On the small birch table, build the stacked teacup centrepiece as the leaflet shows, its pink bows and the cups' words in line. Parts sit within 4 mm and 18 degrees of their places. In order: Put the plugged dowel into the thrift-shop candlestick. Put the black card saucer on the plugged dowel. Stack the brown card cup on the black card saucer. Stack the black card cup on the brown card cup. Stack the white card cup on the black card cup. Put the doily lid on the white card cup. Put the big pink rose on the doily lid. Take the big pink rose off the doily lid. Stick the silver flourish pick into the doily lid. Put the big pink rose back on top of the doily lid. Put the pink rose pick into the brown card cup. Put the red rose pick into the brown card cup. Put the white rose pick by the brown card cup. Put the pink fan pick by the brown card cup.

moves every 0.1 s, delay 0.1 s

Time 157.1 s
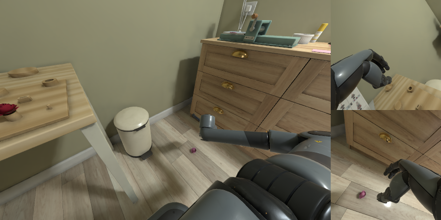C538 R567653376488598514585503552060t517508623i527584625m506585625r487540567e607574292 L418478296491582556512557419019t517471623i525435624m506435624r487460567e387513191 E466539

R494553502507508501500e482544499
R494553502506508500500e478542500
R494553503506508500500e474541500
R495552502506508501500e472538499
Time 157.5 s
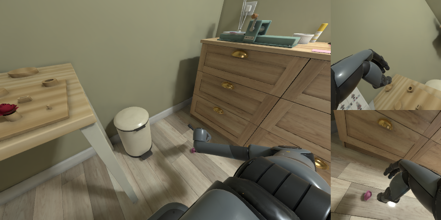C538 R564676377490597524591499541059t517509623i527584625m506584625r487540567e597593293 L418478296491582556512557419019t517471623i525435624m506435624r487460567e387513191 E466539

R495550502506508501500e470535499
R495546502505507500500e469531501
R496534501504505500500e475522501
R498521500503504500500e484513501
